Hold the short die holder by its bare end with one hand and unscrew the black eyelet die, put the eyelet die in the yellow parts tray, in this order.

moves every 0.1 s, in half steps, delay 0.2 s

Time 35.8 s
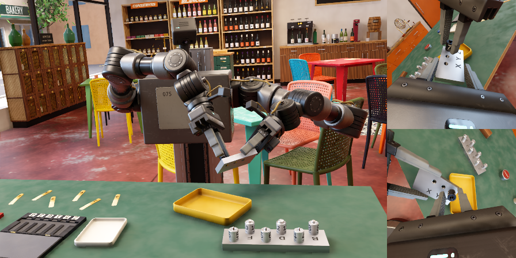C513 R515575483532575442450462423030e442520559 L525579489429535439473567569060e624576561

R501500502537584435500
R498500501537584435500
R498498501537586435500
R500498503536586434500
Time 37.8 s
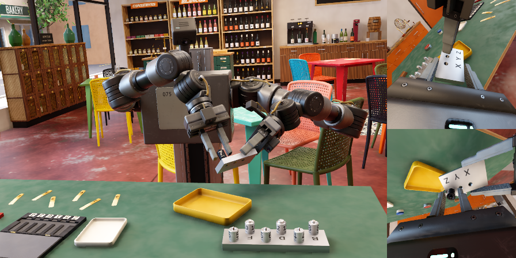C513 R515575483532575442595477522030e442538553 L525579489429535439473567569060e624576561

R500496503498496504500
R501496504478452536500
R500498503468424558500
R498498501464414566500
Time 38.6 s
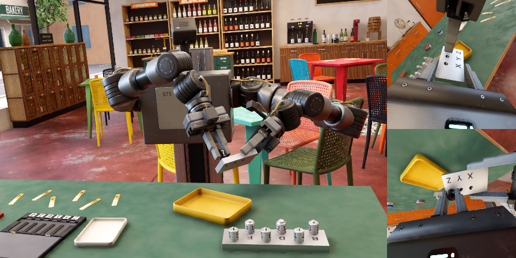C513 R515575483533575442587501550018e441536554 L525579489429535439472566569060e624577561

R500498503461416566500
R500498503463416565500
R498498501464414566500
R498498501464414566500
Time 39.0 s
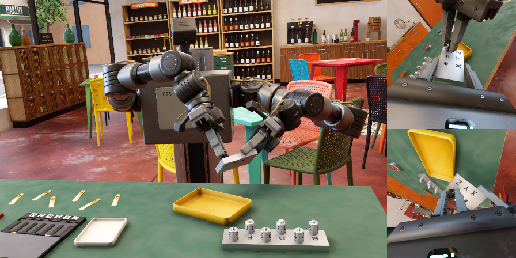C513 R515575483532575442530550581018e441529555 L525579489429535439472567569060e624577561

R500498503463414568500
R500498503461414566500e510460518
R500498503463416565500
R498498504463414568500
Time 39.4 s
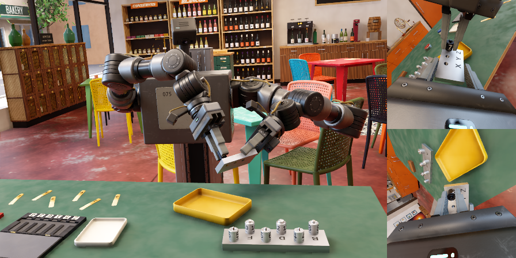C513 R515575483532575442454566559018e441522558 L525579489429535439472566570060e624576561

R500498503464416566500
R500498503464416566500
R500498503463416568500
R500498503463414568500
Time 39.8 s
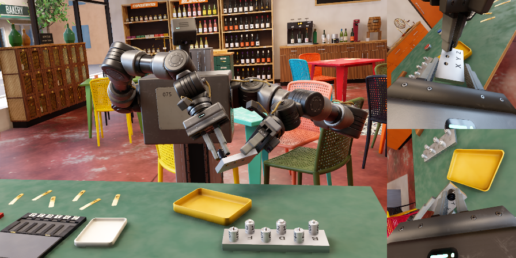C513 R515575483533575442408539498018e443515562 L525579489429535439472566570060e624577561

R500498503464416566500e516484513
R498498501464416566500e508496504
R498498501463416568500e502502499
R498498501463414568500e502502499
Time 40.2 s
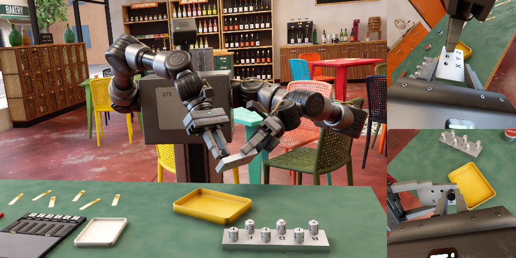C513 R515575483533575442422487439018e446510565 L525579489429534439472567569060e624577561

R500498503463414565500e504496502
R501498502463414565500e503496503
R500498503461414566500e503498500 L498496501498500501500
R500498503463414568500e501500502 L498496501
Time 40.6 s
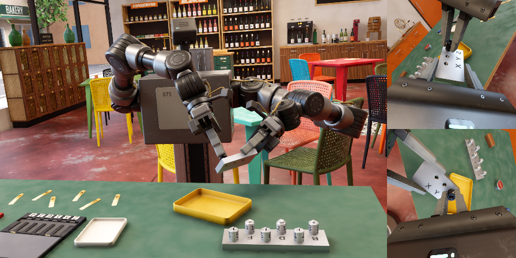C513 R514575483532575442487443419018e446510565 L525579489429535439472567569060e624577561

R500498503473434552500
R500498503486466527500
R500498503496490508500
hold
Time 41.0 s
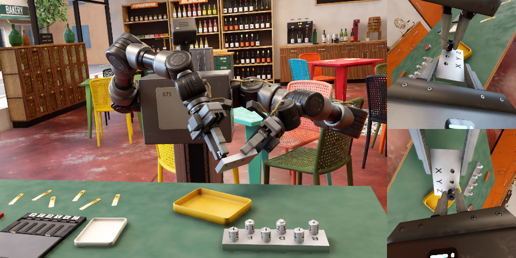C513 R514575483532575442555435447018e447509566 L525579489429535439472566570060e624577561

hold
R500498503503500500512
hold
hold
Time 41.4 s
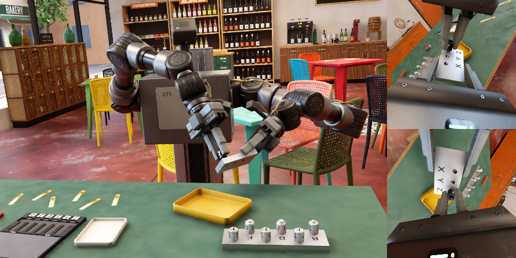C513 R514575483532575442560436451018e447509566 L525579489429535439472566570060e624577561

R498498501500500500500
R498500501507518486500
R498500501522552461500
R498498501532576442500
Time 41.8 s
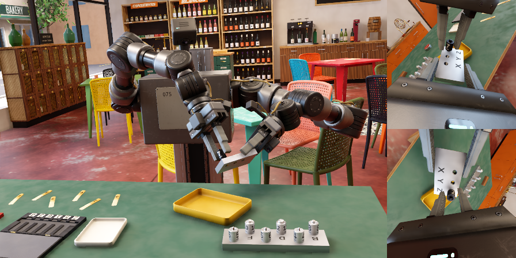C513 R515575483532575442559436450030e447509566 L525579489429535439473567569060e624577561

R498498501535584436500
R498498501536586434500
R498498501536586434500
R498498501537584435500
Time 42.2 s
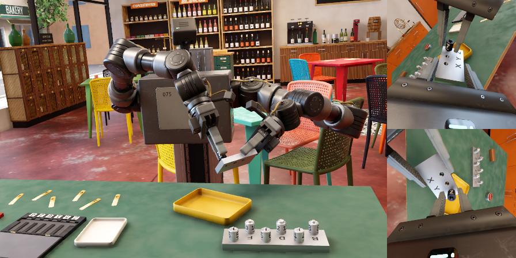C513 R515575484532575442496440420030e444513563 L525579489429535439473567569060e624577561

R500500503537584435500
R498500501537584435500
R501498502537584435500
R500498503537586435500
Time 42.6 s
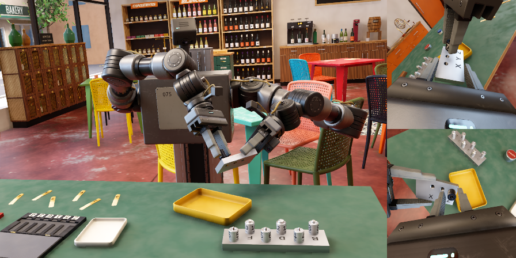C513 R514575484532575442428480434030e441520559 L525579489429535439473567569060e624577561

R500498503535586436500
R498498501536586434500
R500498500536586434500
R500500500537586435500
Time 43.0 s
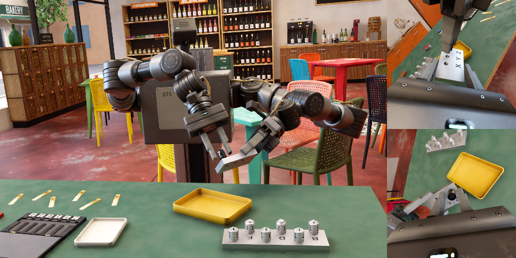C513 R514575484532575442406533491030e441527556 L525579489429535439472567569060e624577561

R501500502537584435500
R500498503536584434500
R498498501537586435500e503520497
R498498501537586435500e503508500
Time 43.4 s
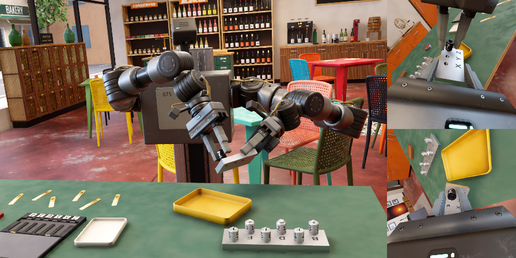C513 R515575483532575442445564553030e441534554 L525579489429535439472567569060e624577561

R501498502535584436500e503500500
R501498504536586434500e502498499
R500498503537584435500e498502501
R498498501537584435500e503502500
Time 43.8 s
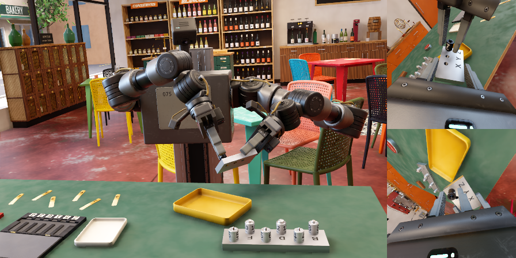C513 R514575483532575442519555581030e442537553 L525579489429535439472567569060e624576561

R498500501537584435500e500500500
R500500503536586434500e499504498
R500498503536586434500e497504500
R500498503537586432500
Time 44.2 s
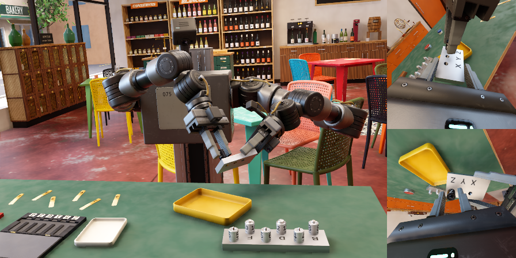C513 R514575483532575442581510558030e442537553 L525579489429535439472567569060e624576561

R500498503537584435500
R500500500529568447470
R500498500517538470500
R498498501498496504500
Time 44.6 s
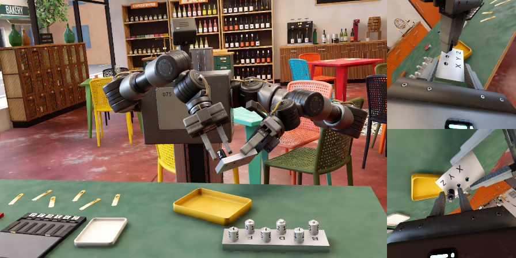C513 R515575484532575442591459498030e442540553 L525579489429535439472567569060e624577561

R500498503478452536500
R500498503465424558500
R500498503463414565500
R500498503463414568500
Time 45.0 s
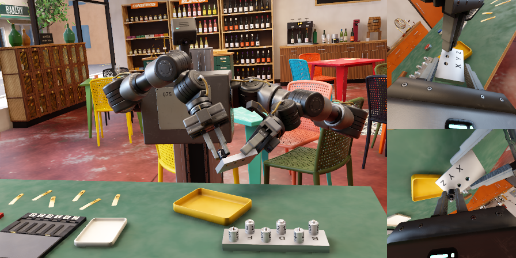C513 R515575483532575442594468511018e443540553 L525579489429535438472566569060e624577561

R500498503463414568500e501462507
R500498503463416568500
R500498503463414568500
R500498503463416568500
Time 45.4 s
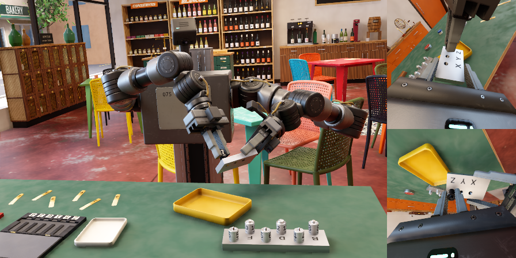C513 R514575483533575442570522568018e441535554 L525579489429534439472566570060e624577561

R500498503463416568500
R500498503464414566500
R501498502464414566500
R500498503463416565500e506460516
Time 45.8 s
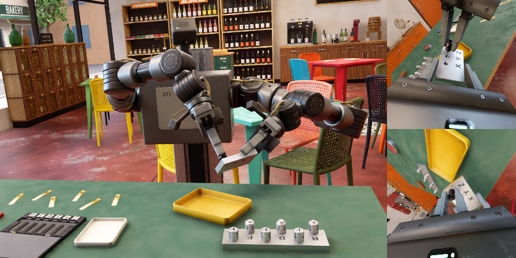C513 R514575483532575442501561579018e441528556 L525579489429535439472566570060e624577561

R500498503463414565500
R500498503464414566500
R500498503463414568500
R500498503463414568500
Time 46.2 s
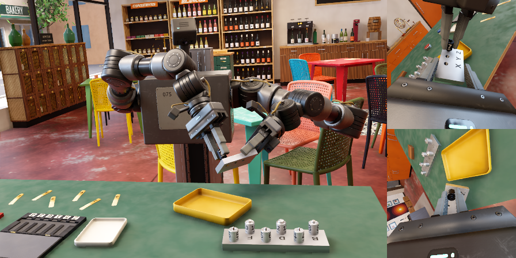C513 R514575483532575442431561539018e441521559 L525579489429535439472566570060e624577561

R500498503464416566500
R500498503464416566500
R500500503464416566500
R500500503463414568500
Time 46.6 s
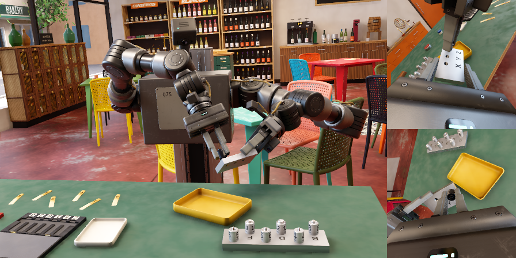C513 R514575483533575442406521474018e443514562 L525579489429534439472566570060e624577561

R500498503463416568500e512486511
R500498503461416566500e504498502
R498500501463416565500e502502499
R498500501464414566500e502502499
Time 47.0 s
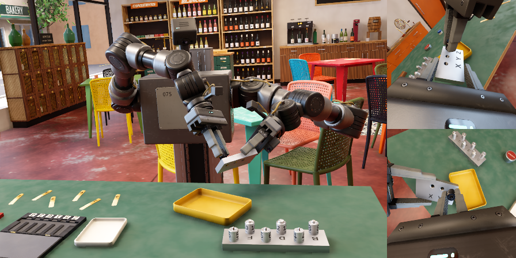C513 R514575484532575442442467425018e446509565 L525579489429534439472566569060e624577561

R498498501464416566500e502502499
R500498503463414568500e502502499
R500498503463414568500e500502500
R500498503471434553500
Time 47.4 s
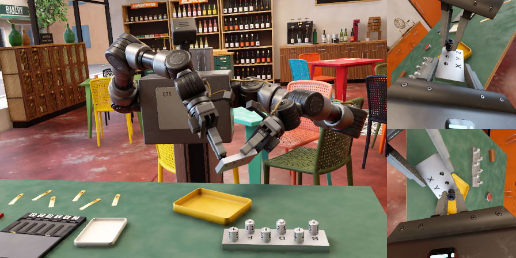C513 R514575484532575442516435425018e446509565 L525579489429535439472566570060e624576561

R500500503488466526500
R500498503496490508500
hold
hold
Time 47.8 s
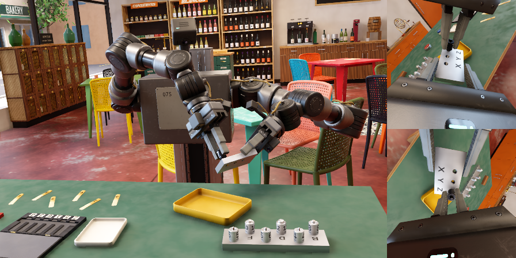C513 R514575484532575442560436451018e446509566 L525579489429535439472566570060e624577561

R498498501502500499512
hold
hold
R500498503
R500500503503506497500
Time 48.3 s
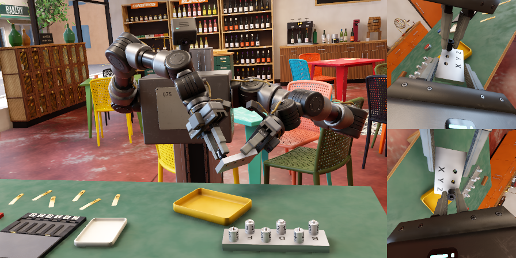C513 R514575484533575442560436451025e446509566 L525579489429535439472566570060e624576561

R500500503515534474500
R498498501529566450500
R497498500535582436500
R498498501537586435500
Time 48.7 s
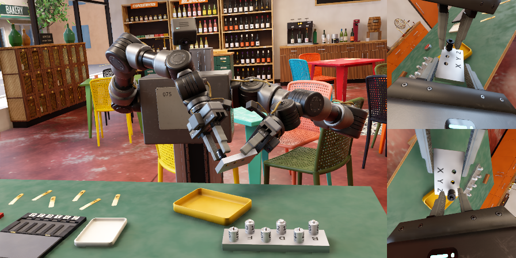C513 R515575484532575442550435443030e446510565 L525579489429535439473567569060e624577561

R500500503537586435500
R501498502535584436500
R500498500536586434500
R498498501536586434500
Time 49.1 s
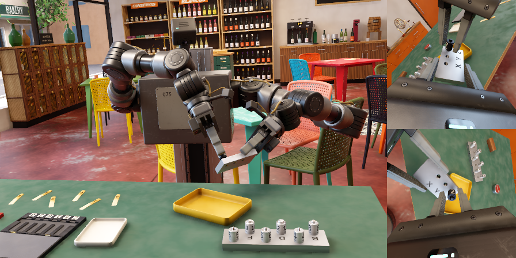C513 R514575484532575443476448418030e443516561 L525579489429535439473567569060e624577561

R498498501537586435500
R500498503537586435500
R501500502537586435500
R500500500534584435500
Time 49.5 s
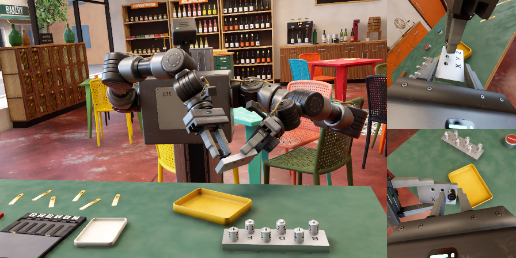C513 R514575484532575442416494445030e441523557 L525579489429535439473567569060e624577561

R498498501536584434500
R498498501537584435500
R500498503537586435500
R501500502535584436500
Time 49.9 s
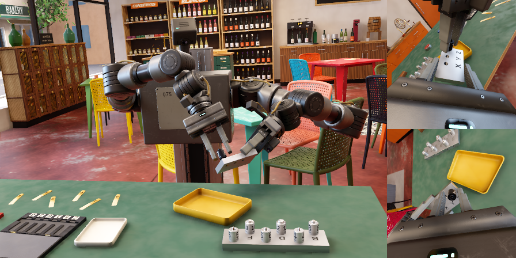C513 R514575484532575442411544507030e440531555 L525579489429535439472567569060e624577561

R500500503537586435500e505520496
R498498501536586434500e505510496
R500496503536586434500e502500499
R500498503537584435500e498500501
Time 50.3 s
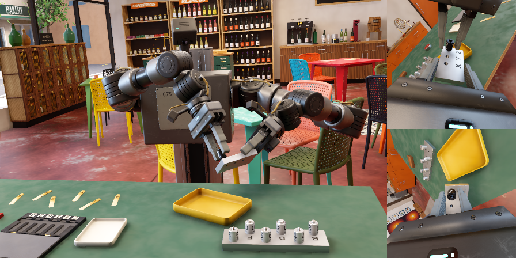C513 R514575484532575442462566565030e442536553 L525579489429535439472567569060e624577561

R498498501539586434500e501496502
R500500500537584435500e503500500
R501498502536586434500e500502500
R500498503536586434500e497500500
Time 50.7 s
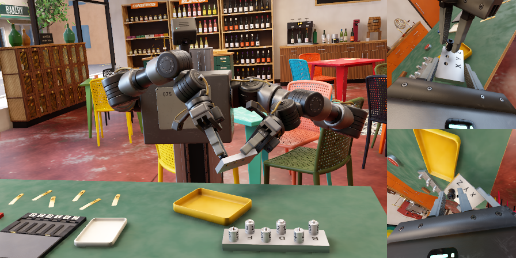C513 R514575484532575442539545580030e442536553 L525579489429535439472567569060e624577561

R500498503537584435500e500504500
R498498501534580438470e497502500
R500500503524554457500
R498498501508520485500
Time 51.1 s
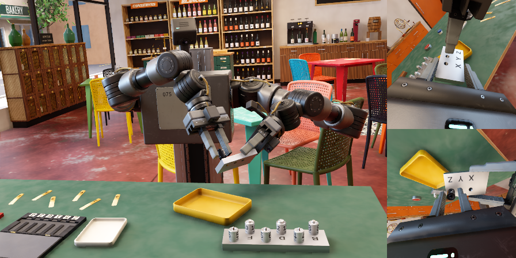C513 R514575484532575442590496544030e442537553 L525579489429535439472567569060e624577561

R500498503490476519500
R500498503473440546500
R500498503466422559500
R500498503466420562500
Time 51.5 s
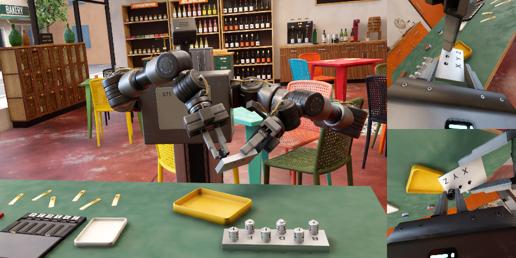C513 R514575484532575442594481528018e441537553 L525579489429534439472566569060e624577561

R500498503466420562500
R500498503466420562500
R500498503463422562500e501466510
R500498503463420562500
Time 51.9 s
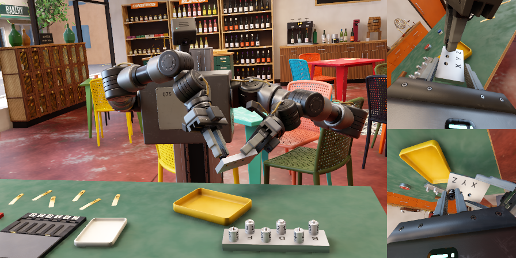C513 R514575484533575443561529573018e440531555 L525579489429535439472566570060e624577561

R500498503466422562500
R500498503466420562500
R500498503466420562500
R500498503466422562500e510464518
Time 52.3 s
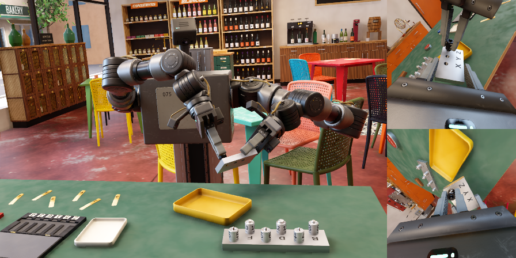C513 R514575484532575442494563578018e440525557 L525579489429535439472566569060e624577561

R500498503466420562500
R500496503466420562500
R498496504466420562500
R498496504466420562500
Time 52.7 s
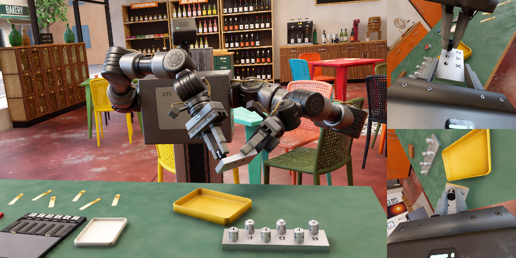C513 R514575484532575442430560538018e442518560 L525579489429535439472566570060e624577561

R498496504465420561500
R500496503467426557500e515468521
R500496503478452536500
hold
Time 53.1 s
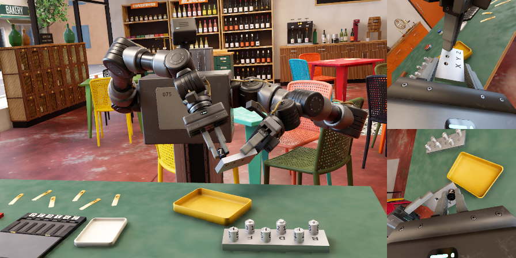C513 R514574484532575442405522476018e444512563 L525579489429535439472567569060e624577561

hold
hold
hold
hold
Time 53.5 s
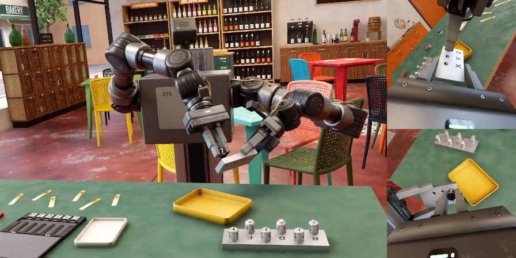C513 R514574484532575442411504455018e446509565 L525579489429535439472567569060e624577561

R492486509
R482478510 L501496502
R471490480493502498500 L505494496501500502500
R468518446486502496500 L509494489504500505500
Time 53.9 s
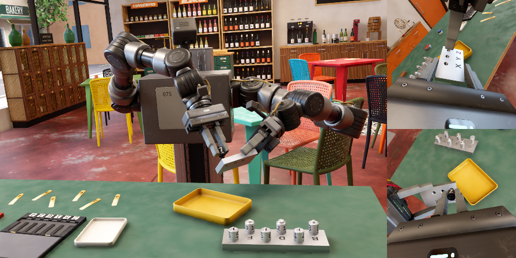C513 R513573485532575442410504456018e445508566 L525579489429535439472566569060e624577561

R473544424482504494500 L519496473506500508500
R481558422479504494500e488576458 L532498460512500511500
R490564432481504495500e488588458 L543496446517502514500
R493562448483506496500e493582467 L551496436521502516500
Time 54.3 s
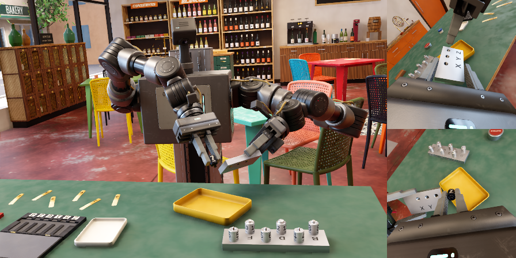C513 R507578473533568435410502457018e441513562 L528579485428535440471562572060e624576561

R494550468486504496500e494560477 L557498428524500516500
R498532486490502498500e491540486 L561502426524498516500
R497514497e495518494 L561506423526498515500
L558512426526500515500
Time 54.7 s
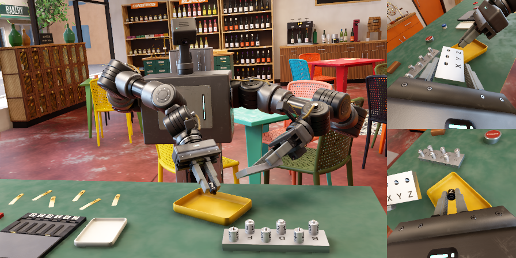C513 R506590464532560427409500460018e439529555 L539580471423537448466545582060e622575559

R500498503 L556516430526500515500
L550526435526500515500e440446444
L540530445523500512500e435438445
L532534457521498509500e429444450
